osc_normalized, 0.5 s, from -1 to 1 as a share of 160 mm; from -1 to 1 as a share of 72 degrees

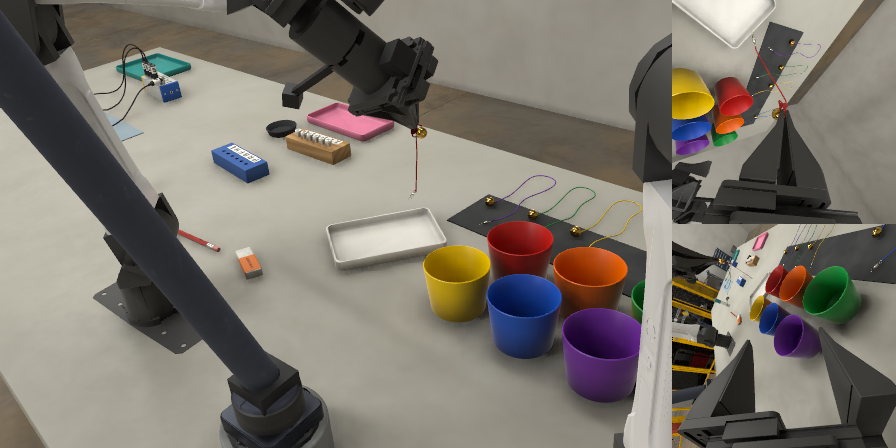R 252 -264 116, 42 84 -34, 57 -54 -62, 75. L 350 101 183, 60 -33 -73, 80 17 58, 2. Camera -243 -375 500, 59 63 -51, 67 -73 -12

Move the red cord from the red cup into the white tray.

[0.000, 0.000, 0.000, 0.000, 0.000, 0.000, -1.00, -0.030, 0.202, -0.441, 0.014, -0.061, -0.018, 1.00]
